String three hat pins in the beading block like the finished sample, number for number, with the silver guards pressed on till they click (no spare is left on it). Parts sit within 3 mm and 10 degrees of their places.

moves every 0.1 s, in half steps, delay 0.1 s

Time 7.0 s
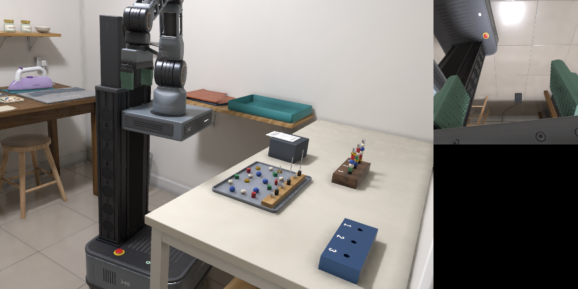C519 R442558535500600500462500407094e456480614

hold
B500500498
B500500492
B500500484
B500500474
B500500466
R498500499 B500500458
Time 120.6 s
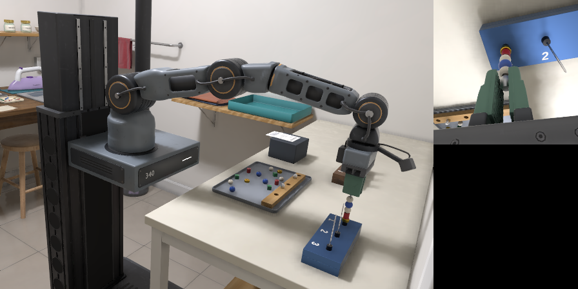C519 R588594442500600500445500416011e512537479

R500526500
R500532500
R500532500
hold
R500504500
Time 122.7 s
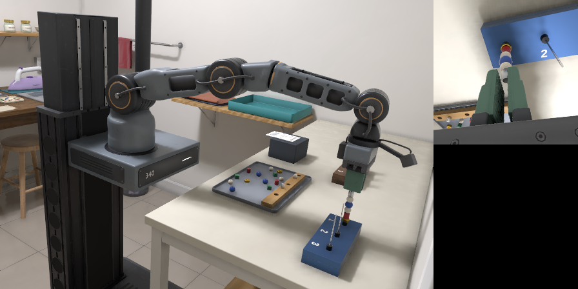C519 R588591442500600500445500416005e512536479

hold
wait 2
R500506500
R500518500
R500526500
R498532500
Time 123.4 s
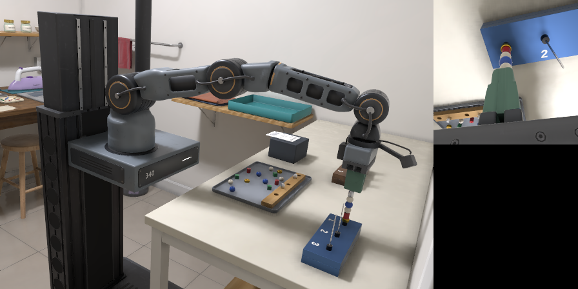C519 R588592442500600500445500416000e512537479

R498536500
R500536500
R500526500
R500508500
R500500500
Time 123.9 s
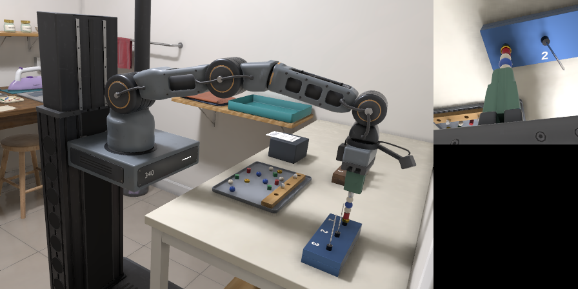C519 R588592442501600500445500416000e512536479

R500500500
hold
hold
hold
R498484502500500500526
R493470505
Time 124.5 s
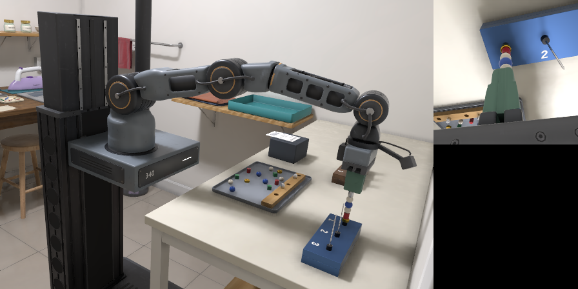C519 R588592442499600500445500416000e512537479

R478472517
R460488531
R442502545
R426512555
R417522561500500500500
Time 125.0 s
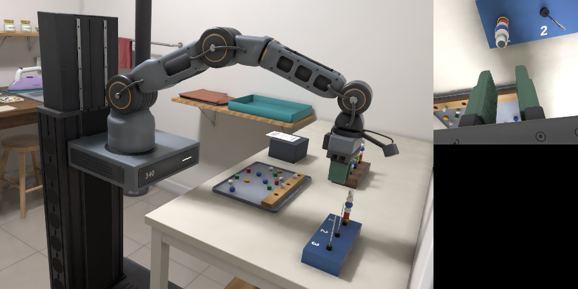C519 R578588449500600500445500416026e506519483

R415528563
R417532563
R417534561
R419534562
R419536562
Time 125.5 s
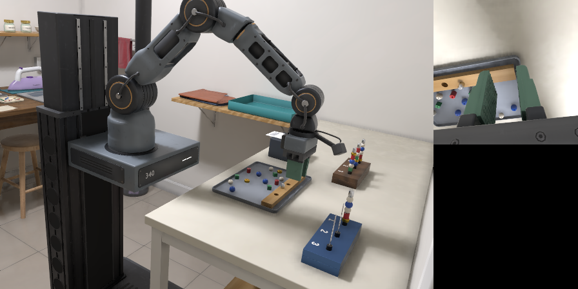C519 R557596465501600500445500416026e493499492

R421538560
R421540560
R422540558
R422540558
R426542557
